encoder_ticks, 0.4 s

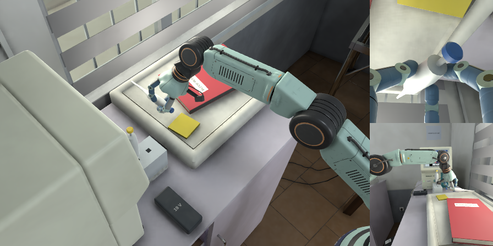R joints -7 49 36 11 65 -78, 751 141 118, 39 24 -89, 8 95 29, 28, tips 0 -26 147, 17 11 145, -16 10 145. Torso joints 304. Camera 195 601 911, 43 -45 -78, -72 -69 0
1966,2605,2460,2178,2786,1163,28,0,-26,147,17,11,145,-16,10,145,304

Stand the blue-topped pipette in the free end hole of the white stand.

1973,2533,2538,2231,2796,1243,13,0,-12,141,15,0,142,-16,1,143,304
